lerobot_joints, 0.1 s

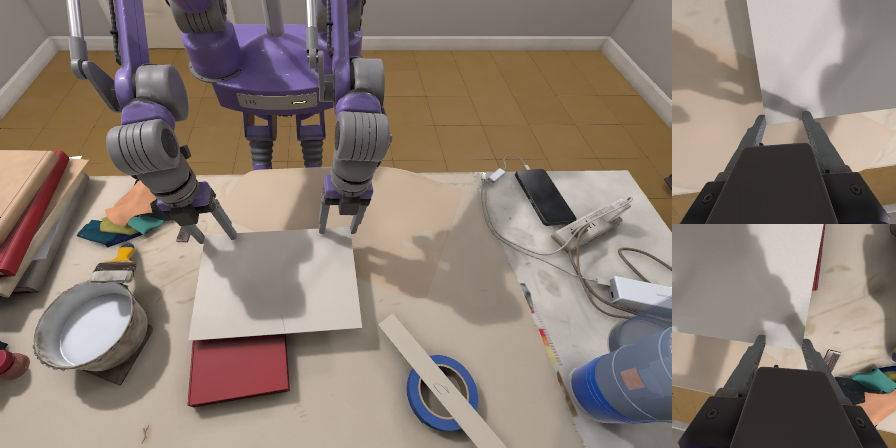R joints -7 33 115 7 82 3, 529 -79 65, -1 13 -99, 5 -99 -13, 54. L joints 2 30 118 7 82 1, 514 165 64, 0 -12 -99, 6 -99 12, 54. Torso joints 272. Camera 889 143 629, -56 3 -83, 3 100 1
{"right_j1.pos": -6.7, "right_j2.pos": 33.5, "right_j3.pos": 114.9, "right_j4.pos": 6.5, "right_j5.pos": 81.6, "right_j6.pos": 2.6, "right_grip.pos": 67, "left_j1.pos": 1.8, "left_j2.pos": 30.3, "left_j3.pos": 117.6, "left_j4.pos": 7.3, "left_j5.pos": 81.6, "left_j6.pos": 0.7, "left_grip.pos": 67, "t1.pos": 272.5}

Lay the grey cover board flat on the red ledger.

{"right_j1.pos": -4.1, "right_j2.pos": 39.4, "right_j3.pos": 109.6, "right_j4.pos": 8.4, "right_j5.pos": 81.3, "right_j6.pos": 0.7, "right_grip.pos": 63, "left_j1.pos": -0.8, "left_j2.pos": 37.4, "left_j3.pos": 111.6, "left_j4.pos": 9.0, "left_j5.pos": 80.9, "left_j6.pos": 1.5, "left_grip.pos": 62, "t1.pos": 272.5}
